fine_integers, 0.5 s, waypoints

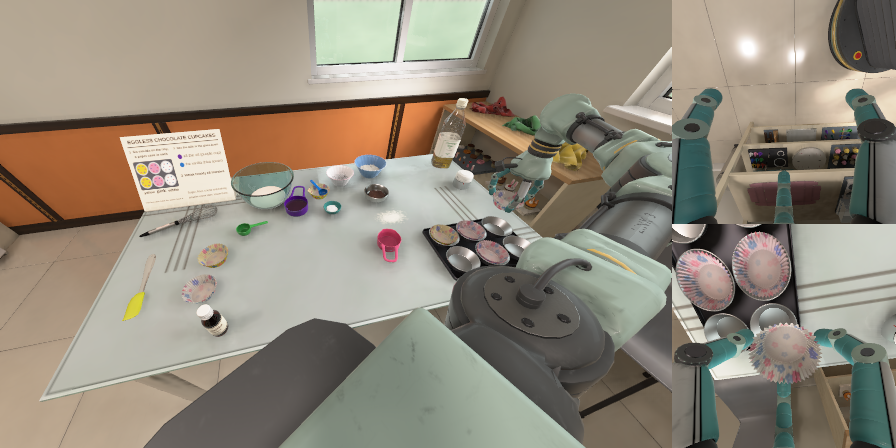R 163 -794 122, 0 -1 -100, 40 -91 1, 75, tips 0 -46 146, 40 23 147, -39 22 147. L 67 623 140, 0 0 -100, -1 -100 0, 142, tips 0 82 147, 71 -41 147, -71 -41 147. Base. Head -40 45. Camera 85 -51 548, 54 -46 -70, -64 -77 0
16262,-79379,12191,30676,6490,17,7542,0,-4623,14641,3985,2299,14671,-3895,2230,14675,6729,62290,13955,31415,-105,-28,14210,0,8201,14657,7110,-4103,14653,-7108,-4103,14654,0,0,0,-6982,7806

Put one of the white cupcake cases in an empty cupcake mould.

16133,-79532,11991,30694,6493,21,7360,0,-4454,14633,3949,2263,14655,-3856,2181,14662,6601,62137,14155,31423,15,-13,14210,0,8202,14656,7110,-4103,14653,-7109,-4104,14653,1314,1154,-351,-6970,7804
